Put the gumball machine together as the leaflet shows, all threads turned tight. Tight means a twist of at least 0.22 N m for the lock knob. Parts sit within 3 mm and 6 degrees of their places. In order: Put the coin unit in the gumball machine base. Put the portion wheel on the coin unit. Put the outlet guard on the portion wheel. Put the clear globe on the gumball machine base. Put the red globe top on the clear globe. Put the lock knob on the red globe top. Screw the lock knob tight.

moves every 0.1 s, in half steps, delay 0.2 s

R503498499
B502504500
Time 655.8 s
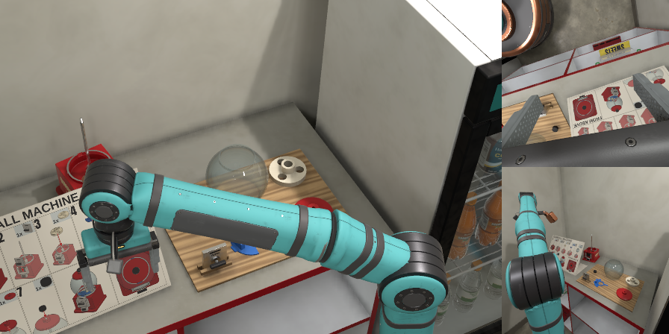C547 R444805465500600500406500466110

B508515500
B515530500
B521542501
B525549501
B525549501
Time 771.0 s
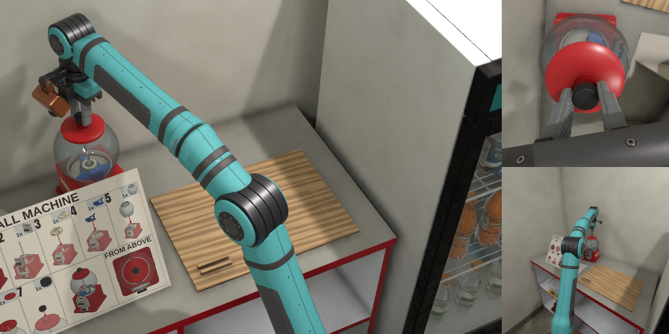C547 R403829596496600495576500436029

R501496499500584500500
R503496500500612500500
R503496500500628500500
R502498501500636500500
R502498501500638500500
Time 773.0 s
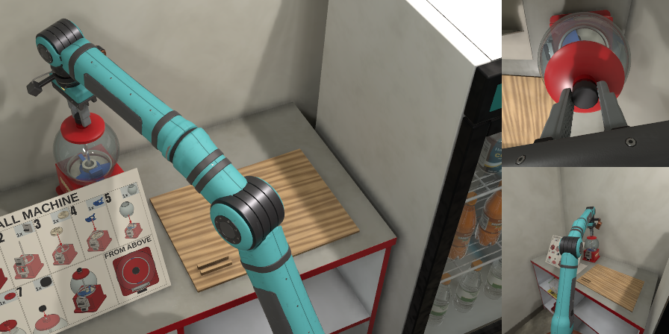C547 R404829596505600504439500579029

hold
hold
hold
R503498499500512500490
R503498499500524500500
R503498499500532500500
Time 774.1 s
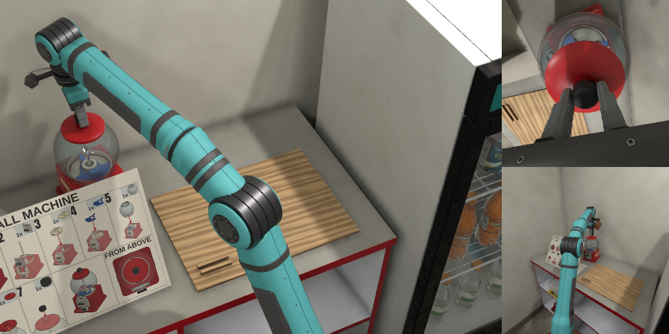C547 R404829596507600503460500592028

hold
R503498499500504500518
hold
hold
R503496499
R503490499
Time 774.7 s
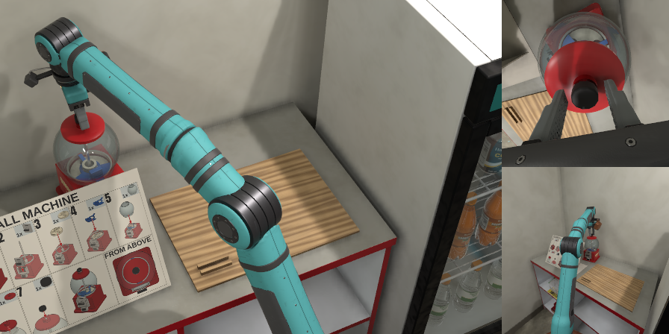C547 R403829596507600502462500593046

R503480499
R503462497
R507442494
R516436481
R532444459
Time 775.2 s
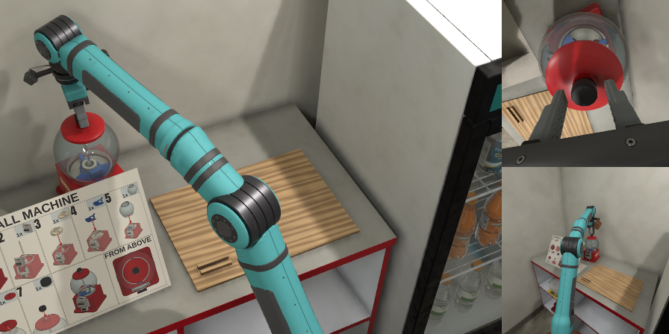C547 R403826596507600502463500593046

R549456431502500501533
R568464406
R573470398
R572474402
R559482418
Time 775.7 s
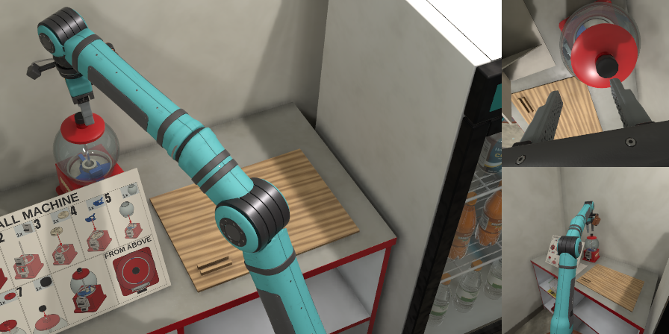C547 R411816584507600503463500593079

R543488442
R527494464
hold
R507498492
hold
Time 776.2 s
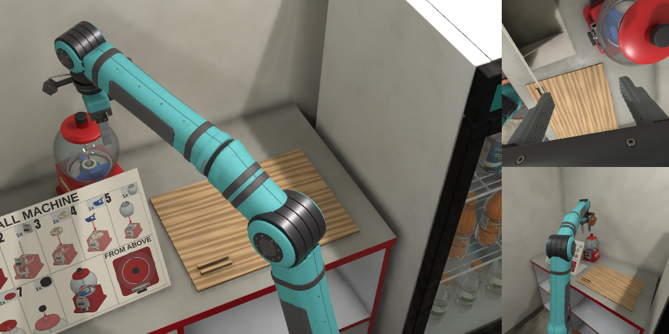C547 R421814571507600503463499593079

hold
hold
hold
hold
hold
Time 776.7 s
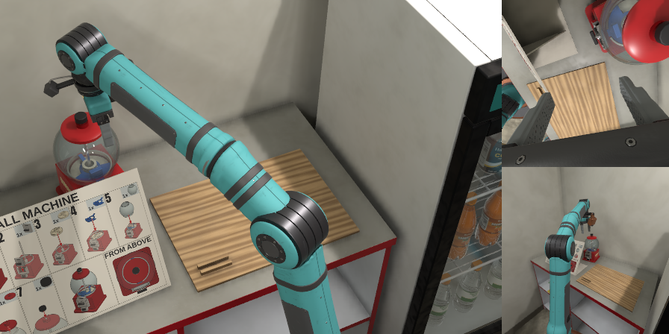C547 R421814570507600503463500593079

hold
hold
hold
hold
hold
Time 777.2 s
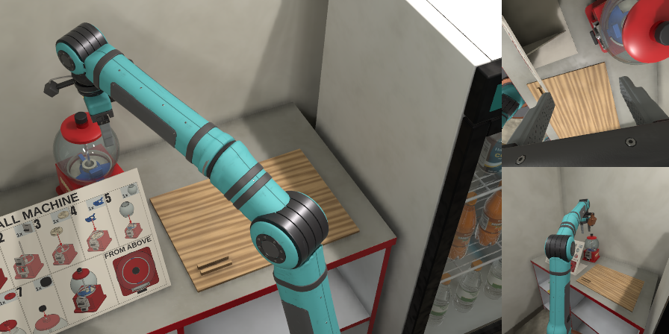C547 R421814570507600503463500593079

done
